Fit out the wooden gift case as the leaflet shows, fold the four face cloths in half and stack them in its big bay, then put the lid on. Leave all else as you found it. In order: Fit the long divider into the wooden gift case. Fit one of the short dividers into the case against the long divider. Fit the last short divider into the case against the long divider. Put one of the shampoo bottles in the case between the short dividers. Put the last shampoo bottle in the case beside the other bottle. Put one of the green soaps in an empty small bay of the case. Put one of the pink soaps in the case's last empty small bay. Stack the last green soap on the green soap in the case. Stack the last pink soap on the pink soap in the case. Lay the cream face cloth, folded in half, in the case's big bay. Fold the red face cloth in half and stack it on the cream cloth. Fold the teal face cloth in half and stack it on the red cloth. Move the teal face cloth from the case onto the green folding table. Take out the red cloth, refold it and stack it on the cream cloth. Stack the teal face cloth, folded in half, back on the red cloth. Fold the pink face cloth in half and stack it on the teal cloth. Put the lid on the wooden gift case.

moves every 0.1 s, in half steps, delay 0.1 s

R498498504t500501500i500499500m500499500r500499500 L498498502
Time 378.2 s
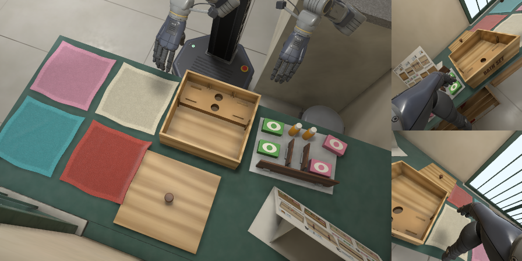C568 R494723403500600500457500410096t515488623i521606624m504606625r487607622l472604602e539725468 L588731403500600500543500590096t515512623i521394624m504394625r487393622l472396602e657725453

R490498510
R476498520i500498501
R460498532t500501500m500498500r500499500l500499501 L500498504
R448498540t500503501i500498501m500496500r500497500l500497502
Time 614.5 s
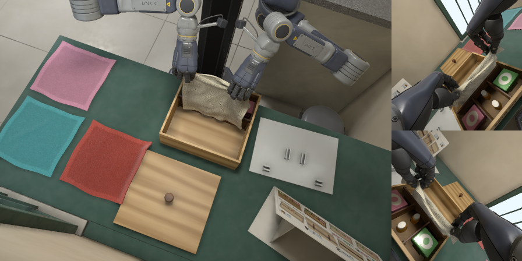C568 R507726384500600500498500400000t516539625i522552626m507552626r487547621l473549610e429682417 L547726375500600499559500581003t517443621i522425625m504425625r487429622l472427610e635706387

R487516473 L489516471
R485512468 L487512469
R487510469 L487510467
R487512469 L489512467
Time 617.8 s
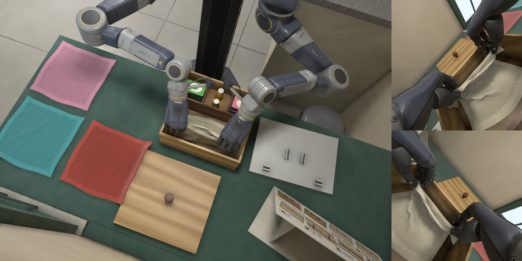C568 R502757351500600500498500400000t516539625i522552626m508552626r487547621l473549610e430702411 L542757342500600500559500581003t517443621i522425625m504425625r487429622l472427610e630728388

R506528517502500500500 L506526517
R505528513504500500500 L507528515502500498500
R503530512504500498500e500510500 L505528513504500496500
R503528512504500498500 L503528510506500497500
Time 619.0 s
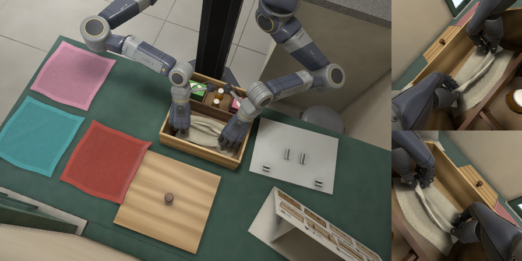C568 R505772360505599512498512401000t516539625i522552626m508552626r487547621l473549610e431710411 L546772351504599512559488580003t517444621i522425625m504425625r487429622l472427610e632733393

hold
hold
hold
R500500504498500500500t504536481i497478490m497489494r500501501l499501500 L500502498496500502500t502480487i499519495l500501500
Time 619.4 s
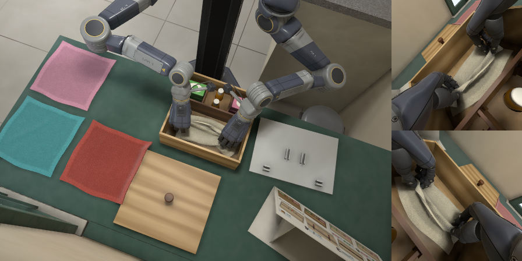C568 R506772360504599513498513401000t516539625i522552626m508552626r487547621l473549610e431710411 L546772351505599513559487580003t517444621i522425625m504425625r487429622l472427610e632733393

R500502504494498501500t502523490i498487494m497493496r500504501l499505500 L497504494492500503500t500499497i499515497m500508499r501502500l500502500
R498504504489498505500t500499498i499506500m498507499r499514501l499512500 L497504492490498503500t499524503i499506500m500504500r501499500l500499500
R498504504487500505500t499500499i499502499m500502499r500507500l500507500e502494498 L497502490488498503500t499526503i499507500m500507500r500503500l500503500
R498502504487500505500t500491499i500511499m500511499r500511500l500511500 L499502490486500503500t499535502i500496500m500496500r500494500l500495500
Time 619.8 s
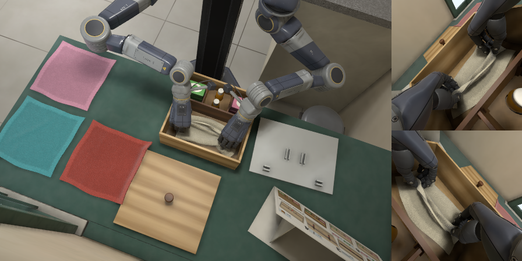C568 R506773360502600507498507400002t515539624i521556627m504555625r487555622l472556610e431710411 L545773349502600507559493581011t517456623i521430625m504430625r488429622l473427610e632735395

R500500502487500505500t499494500i500505498m500506500r501503499l501504500 L497502494487500505500t498520501i500499501m499500501r500501500l500501500
R500500504492500503500t499485500i500513498m500513500r500511500l501509500 L496500496490500503500t499515500i500490500m499490501r500492500l500493499
R502500502494500501500t500493501i500508499m500507501r500505500l501505500 L496500496494500501500t500503500m499493501r500497500l500497499
R500500502t500487500i500512500m500515500r500510500l500512500 L496500498498500502500t500508500i500483499m500483500r500488500l500490500
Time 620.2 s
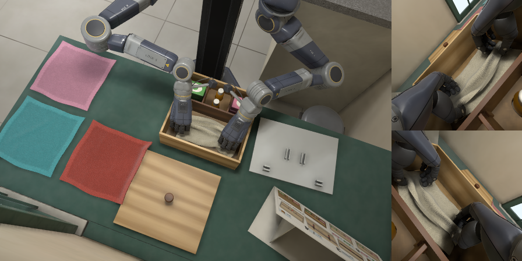C568 R505773360500600500498500400022t515528624i521566624m504565625r487564622l473565610e431710411 L545773347500600499559501581041t515483624i521427625m504426625r488426622l473424609e633737397

Rt501480499i500514501m500522499r500516500l500515500 L498498500t500510500i500481499m500482499r500488500l500488500
R500496502t501473498i500517501m500527498r500516500l499520500 L500496500i500482499m500483499r500490500
R500494502t500480499i500512501m500523498r500513500l500514499 L498494500t500505500i499489499m500489499
R500488502t500495500i500507500m500512499r500509500 L498488502i500498500m500498500
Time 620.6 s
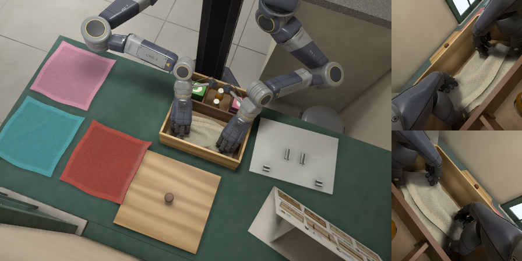C568 R506773360499600499498499400066t516505623i521583625m504590624r487580622l472585610e431710411 L545773347499600498559502581070t515492624i521406624m504407624r488413622l472411609e633737397

R500480502t499504501i500502500m500496501l501502499 L500480504i500506501m501506501
R498470502t500506501m500490502 L500470504i500508501m500508501
R498466502 L500464502i500507501
R500466502m500495501 L498466502m500503500
